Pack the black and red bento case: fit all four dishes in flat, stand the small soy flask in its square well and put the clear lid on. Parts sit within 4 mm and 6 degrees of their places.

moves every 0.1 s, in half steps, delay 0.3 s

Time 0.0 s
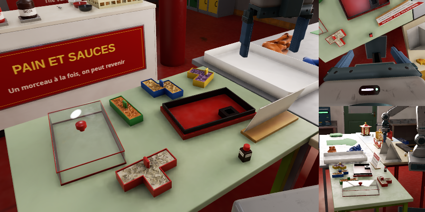C534 R561554380500600501598500518110e585456305

hold
B505500500
B518500500
B534500500
B544500500
B544500500
B536500500
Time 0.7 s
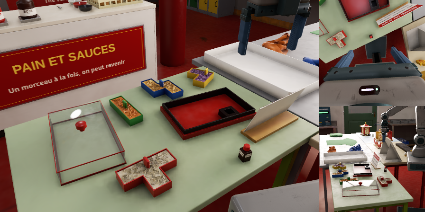C534 R560554384500600501598500518110e584456308

B521500500
hold
hold
hold
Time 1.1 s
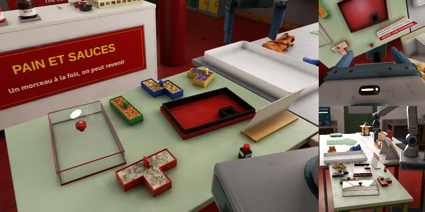C534 R556554402500600500598500518110e581456326

hold
hold
hold
R483500490500498500495
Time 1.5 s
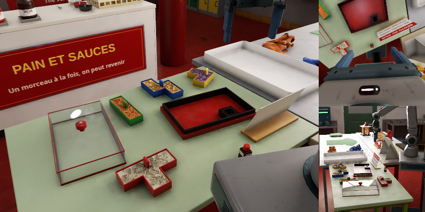C534 R556554402500600501598500518110e581456327

R462500481500494500484
R439500471500490500500
R420500463500488500488
R414504453500486500500
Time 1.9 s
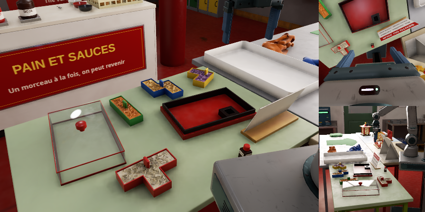C534 R555554401500600501598500519105e581456327

R412508448500486500489
R412514446499486502500
R411520450499486502489
R412528452500486500500
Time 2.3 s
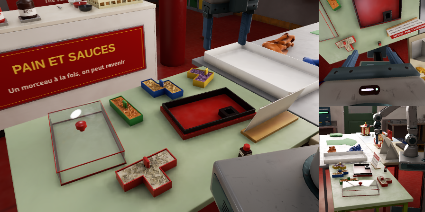C534 R537555392500600501596499529072e579456326

R414536453500486500490
R418546453497486501500
R423556457499486502492
R429566462499488502500
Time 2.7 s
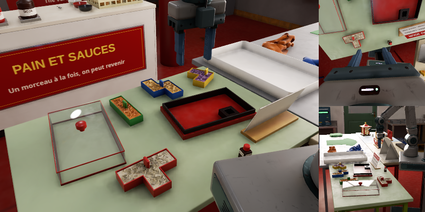C534 R519559382500600501593499538060e575457330

R437574465499490502494
R448582470499492502500
R457588474500494500497
R467596481500494500500
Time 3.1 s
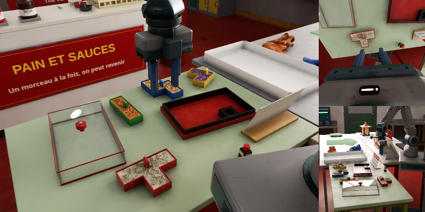C534 R502571373500600500588500547042e564460340

R475598487
R484596491501498503500
R492588494501498503500
R495570496
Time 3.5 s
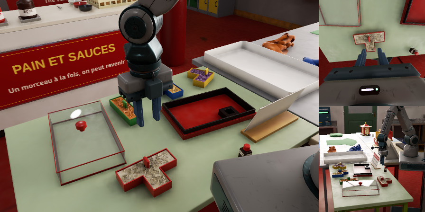C534 R491594367501600500586500552033e549468351

R498548499
R500522500500500500500
R502506501
hold
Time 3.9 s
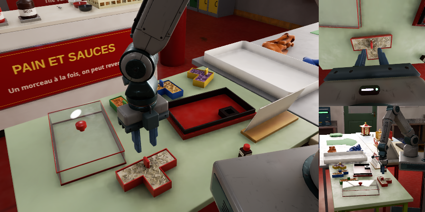C534 R489610366500600500585500553033e536478357

hold
R498514499
R498530499
R500540500
R500540500
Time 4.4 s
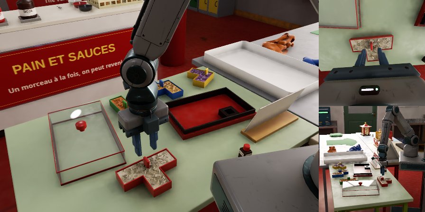C534 R489613366500600500585500553033e534479357

R501536498
R500530500
R500518500
hold
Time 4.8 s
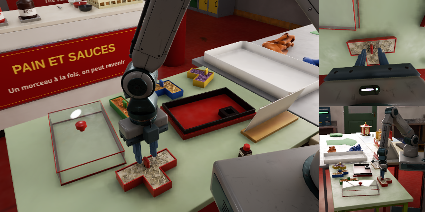C534 R489620366500600500585500553033e529484359

R503498499
hold
R500500500500500500467
hold
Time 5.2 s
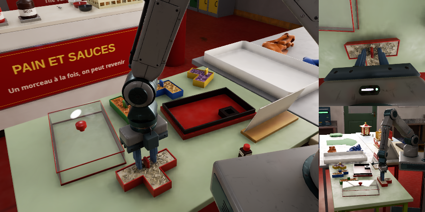C534 R489625366500600500585500553033e526487359

hold
hold
R502496501
R502480501
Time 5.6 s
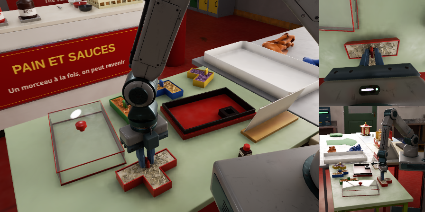C534 R489625365500600500585500553007e526487359

R503458503500502500500
R512434512500508500500
R526420525500516500500
R543426545500526500500
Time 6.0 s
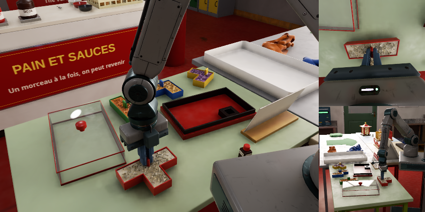C534 R489622366500600500585500553008e527486359

R557442558500536500500e571462507
R566462568500544500500e564474513
R571476573500546500500e552482512
R574488574498546499500e542490514
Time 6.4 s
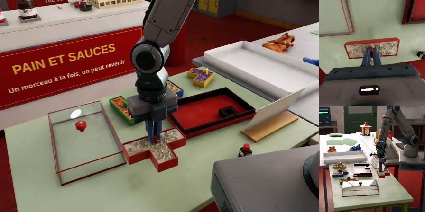C534 R496606373500600500592500539008e540476357

R573494576500548500500e536496518
R573498576500548500500
R574498574500548500500
R574498574500548500500
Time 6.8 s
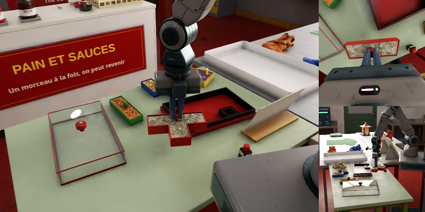C534 R512602389499600500600501504008e552471360

R573500576500548500500
R573500576500548500500
R573500576501546498500
R574498574501546498500
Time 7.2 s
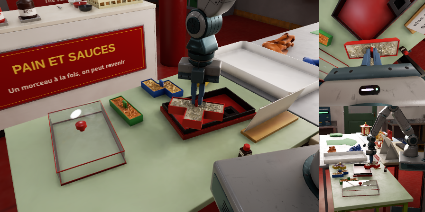C534 R529602405499600500595501468008e560471365

R574500574500548500500
R574502574500548500500
R572504574500548500500
R569508572500544500500
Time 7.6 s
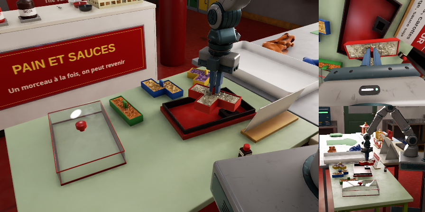C534 R545602422499600500577500436008e565474371

R563514565500540500500
R547520547500530500500
R529520528500518500500
R512512512500508500500
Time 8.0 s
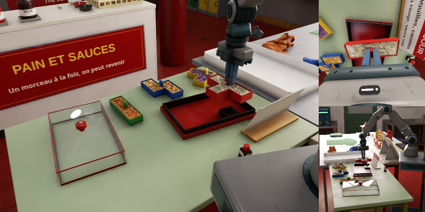C534 R560603438499600500550500414008e570479379

hold
hold
hold
hold
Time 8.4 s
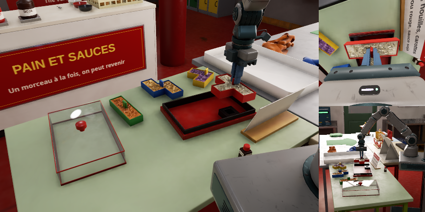C534 R566607443499600499539500408008e572484385

hold
R503514499502500501500
R504528500
R504532500
R503530499500502500500
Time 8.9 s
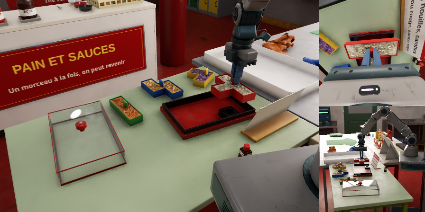C534 R566607443499600500539500408008e572484385

R501528498
R500526500
R500526500
R500526500
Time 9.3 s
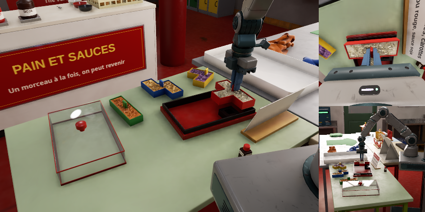C534 R567614443499600500539501408008e572487388

R501524498
R500520500
R500512500
R500504500
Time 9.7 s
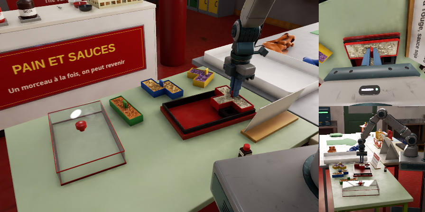C534 R567620443499600500539501408008e572491391

hold
hold
R501502498502500501525
hold
hold
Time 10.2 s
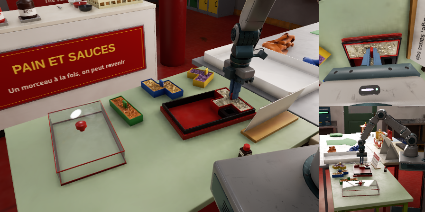C534 R567622443499600500539501408008e571493393

hold
hold
hold
R501482503
R497462503500496500500
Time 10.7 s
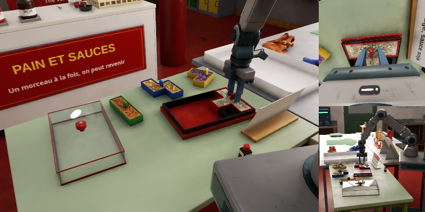C534 R567623443499600501539502408033e572492393

R478446510500482500500e503474479
R454442521500466500500e495480481
R433454532500450500500e485498494
R415472539501438498500e479514508
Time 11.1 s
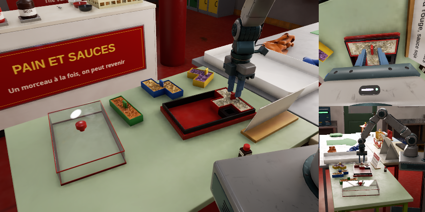C534 R566617444498600501541502409033e572490391

R410486541501434498500e477526518
R412492542500434500500e474534524
R412496542500434500500e473540525
R410500541500434500500
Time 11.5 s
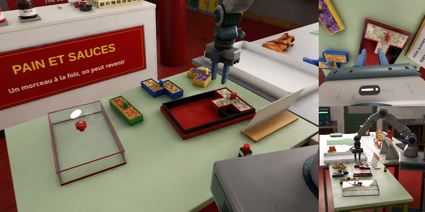C534 R550608451499600501574501433033e569489389

R410502541500434500500
R412502542502434501500
R412504542502434501500
R412506540500434500500
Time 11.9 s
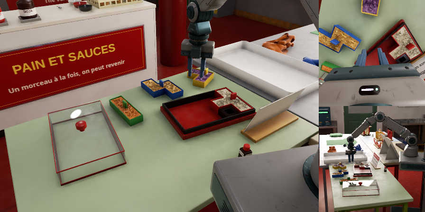C534 R533608459500600500596500471033e563498395

R415510539500436500500
R423514536502444501500
R445520526502460501500
R467522516502474501500
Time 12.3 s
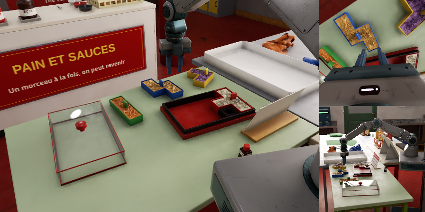C534 R513608468500600500598500521033e555513401

R486514507
hold
R502498501500500500500
hold
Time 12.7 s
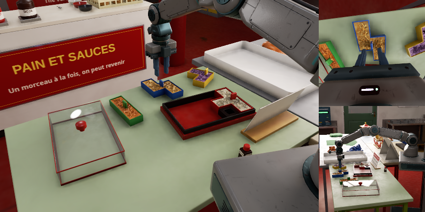C534 R500613474500600500585500553033e547529404

R500500500
R500502500
R500514500
R499528502
R499536502
